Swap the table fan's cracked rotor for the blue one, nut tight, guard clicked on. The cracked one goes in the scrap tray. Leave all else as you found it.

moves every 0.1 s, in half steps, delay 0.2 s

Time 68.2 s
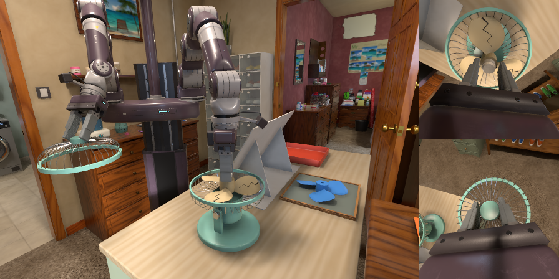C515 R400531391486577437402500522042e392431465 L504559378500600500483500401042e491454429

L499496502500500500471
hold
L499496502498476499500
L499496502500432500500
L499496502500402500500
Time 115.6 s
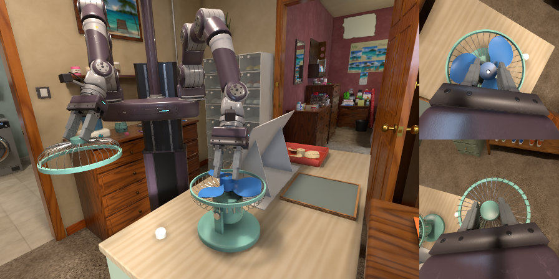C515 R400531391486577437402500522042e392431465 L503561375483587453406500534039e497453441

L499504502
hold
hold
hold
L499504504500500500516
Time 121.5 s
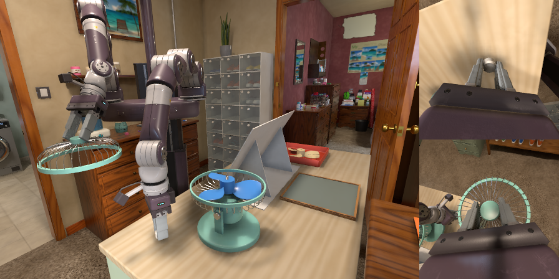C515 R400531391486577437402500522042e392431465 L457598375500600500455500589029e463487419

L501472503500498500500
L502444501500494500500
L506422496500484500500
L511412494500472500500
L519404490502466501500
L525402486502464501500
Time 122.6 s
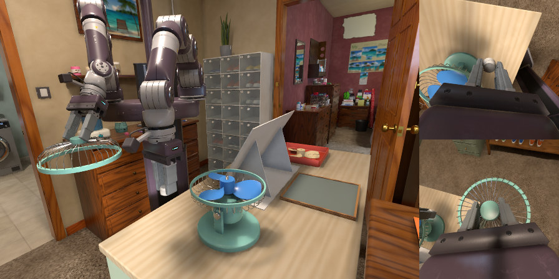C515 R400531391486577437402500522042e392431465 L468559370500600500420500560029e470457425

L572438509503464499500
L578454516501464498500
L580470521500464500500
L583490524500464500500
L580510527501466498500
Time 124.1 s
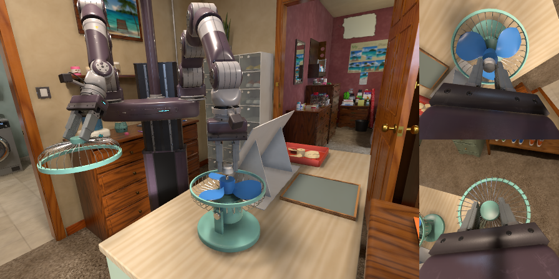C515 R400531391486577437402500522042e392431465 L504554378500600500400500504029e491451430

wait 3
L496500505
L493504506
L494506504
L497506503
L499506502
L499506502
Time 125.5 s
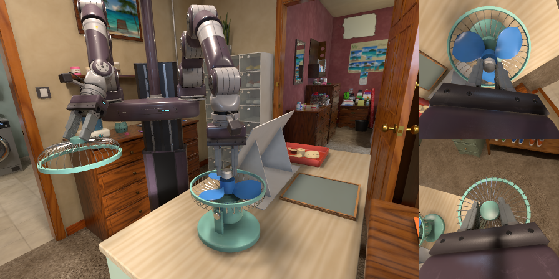C515 R400531391486577437402500522042e392431465 L504558379500600500400500504029e491453429

hold
L499502504500544500500
L499502504500590500500
L499502504500608500500
L497502503500608500500
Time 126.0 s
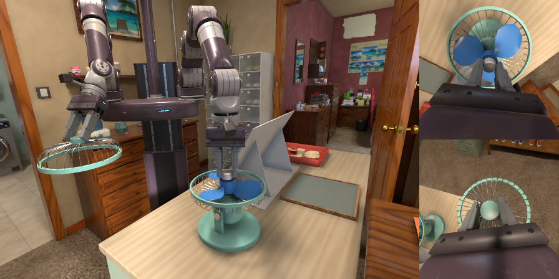C515 R400531391486577437402500522042e392431465 L504558379500600500407500535029e491453429

L497502503501610498500
L496502505499610497500
L496502505498610499500
L496502505500610500500
L496502505500610500500
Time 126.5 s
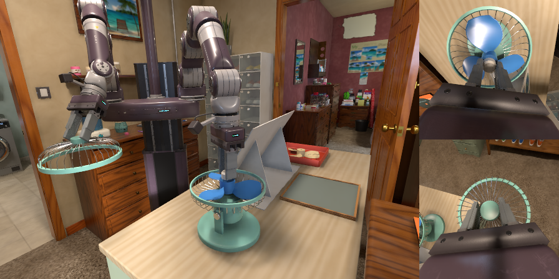C515 R400531391486577437402500522042e392431465 L504558378500600500481500598029e491453429

L495502507500610500500
L495502507500610500500
L495502507500610500500
L495502507501610498500
L497502507501610498500
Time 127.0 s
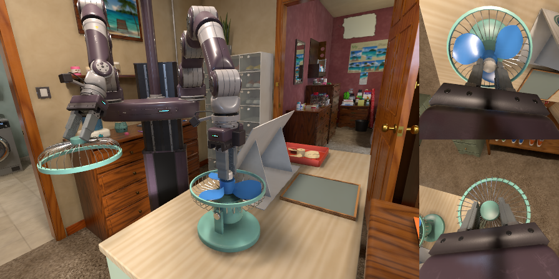C515 R400531391486577437402500522042e392431465 L504559378500600500574500567029e491453429

L497502507501610498500
L497502507501610498500
L497502507501610498500
L499502508501610498500
L499502508501610498500
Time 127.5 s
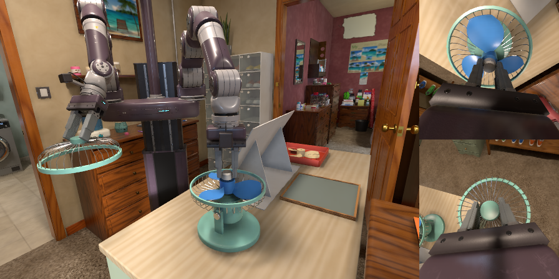C515 R400531391486577437402500522042e392431465 L504559378499600499596501472029e491453430

L499502508501608496500
L499502508500608496500
L499502508499610497500
L500502506499610497500
L500502506499610497500
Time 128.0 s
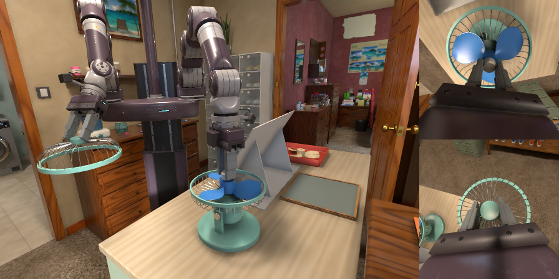C515 R400531391486577437402500522042e392431465 L504559378499600500526500403029e491454429

L500502506501610498500
L500502506500608500500
L500502504500608500500
L500500504501602498500
L500500504498566499500
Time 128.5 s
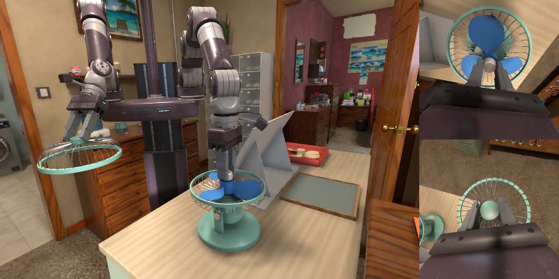C515 R400531391486577437402500522042e392431465 L504559379500600500432500427029e491454429

L500500504500524500500
hold
hold
L499500504500500500513
hold
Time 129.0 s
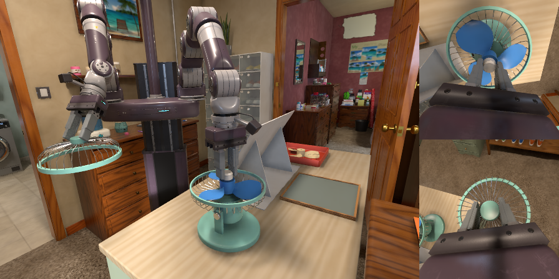C515 R400531391486577437402500522042e392431465 L504559379500600500413500450034e491454430

hold
L499498502
L499498502500492500500
L499498502500454500500
L499498502500414500500
L499498502500396500500
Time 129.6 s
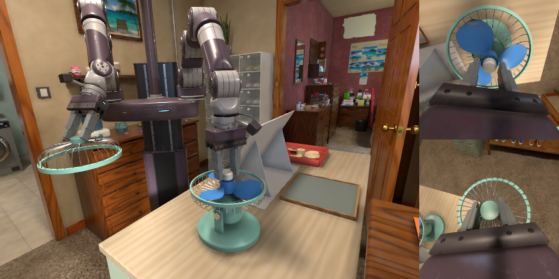C515 R400531391486577437402500522042e392431465 L504559379500600500417500444042e491454429

L499496502500392500500
L499496504500390500500
L499498504500392500500
L499498502500392500500
L499498502500390500500
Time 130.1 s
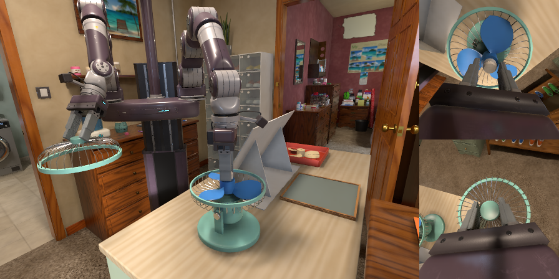C515 R400531391486577437402500522042e392431465 L504559379500600500501500400042e491454430

L497498503501392503500
L497498503499392502500
L499498502500392500500
L499498502500392500500
L499498502500392500500
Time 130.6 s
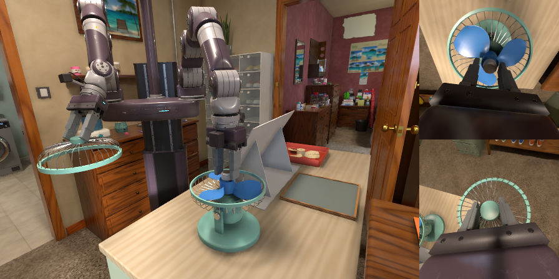C515 R400531391486577437402500522042e392431465 L504559379500600500586500449042e491454430

L499498504499392502500
L499498504499392502500
L499496502499392502500
L499496502500392500500
L499498502502392501500
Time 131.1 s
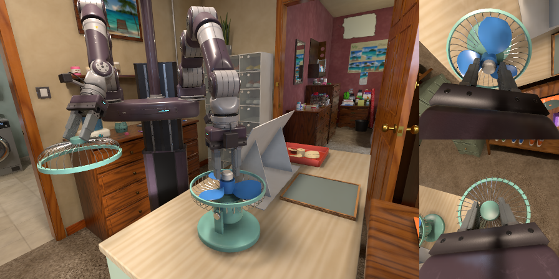C515 R400531391486577437402500522042e392431465 L504559379500600500588500547042e491454430

L499498502499392502500
L499498502500390500500
L499498504500390500500
L499498502500400500500
L499498502500438500500
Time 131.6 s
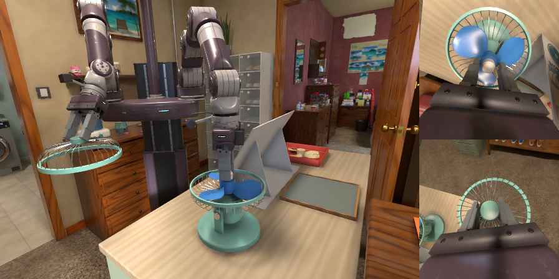C515 R400531391486577437402500522042e392431465 L504559379500600501505499600042e491454430

L499498502498480499500
hold
L497496503500500500500
hold
L499498502
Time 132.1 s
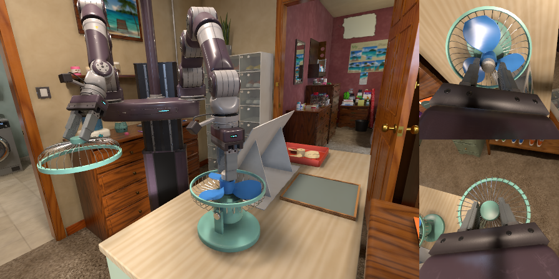C515 R400531391486577437402500522042e392431465 L504559379501600500467500594042e491454430

hold
hold
L499498502500500500460
L499498502500500500460
L498498506500500500472
hold
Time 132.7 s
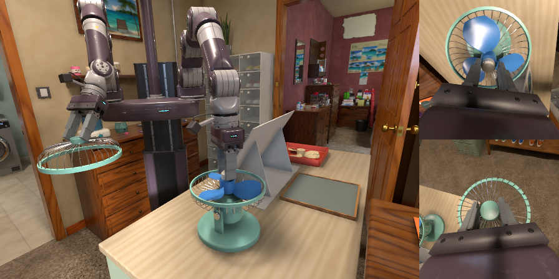C515 R400531391486577437402500522042e392431465 L504559378500600500467500594029e491454430

L498498506500524500500
L498498506500568500500
L498498506500600500500
L498498506500608500500
L498498506500608500500
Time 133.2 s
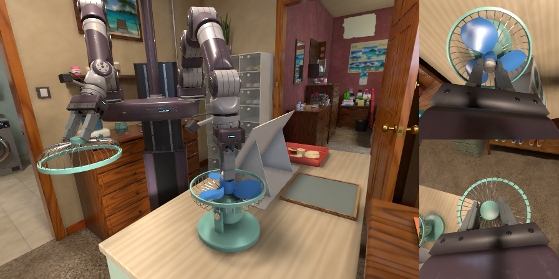C515 R400531391486577437402500522042e392431465 L504559378500600500510500599029e491454430

L498498506500610500500
L498498506500610500500
L498498506498610499500
L498498506498610499500
L498498506500610500500
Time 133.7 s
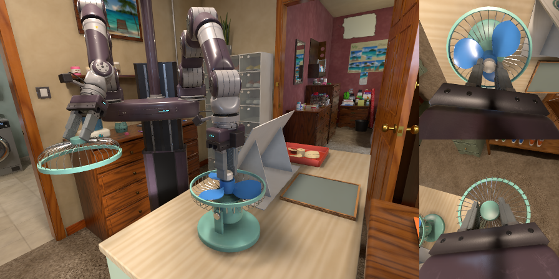C515 R400531391486577437402500522042e392431465 L504559378500600500590500543029e491454430

L498498506501610498500
L498498506501610498500
L498498506501608498500
L498498506501610498500
L500498506501610498500
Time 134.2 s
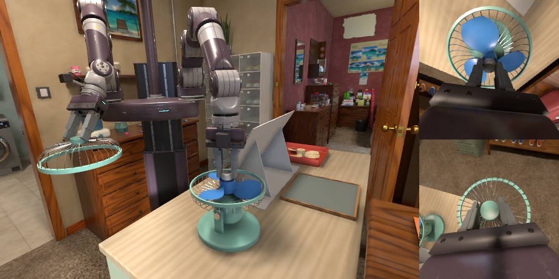C515 R400531391486577437402500522042e392431465 L504559378499600499589500454029e491454430

L500498506499610497500
L500498506499612497500
L498498506499610497500
L498498506499610497500
L498498506499610497500
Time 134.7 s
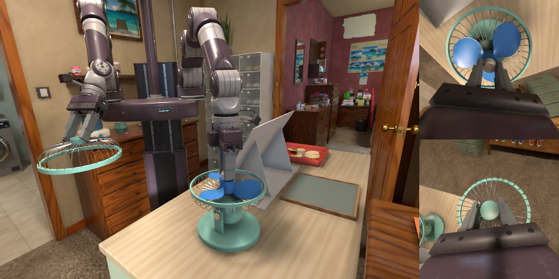C515 R400531391486577437402500522042e392431465 L504559378499600500506500400029e491454430

L498498506498610499500
L498498506500610500500
L498498506500586500500
L498498506500542500500
hold
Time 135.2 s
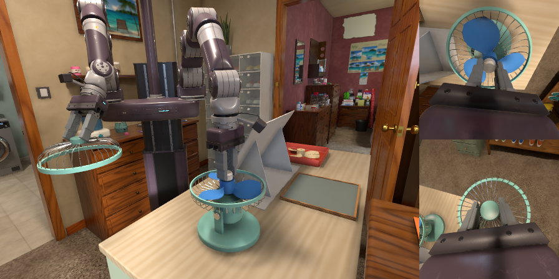C515 R400531391486577437402500522042e392431465 L504559378500600500419500441029e491454430

hold
L498498506500500500514
hold
hold
hold
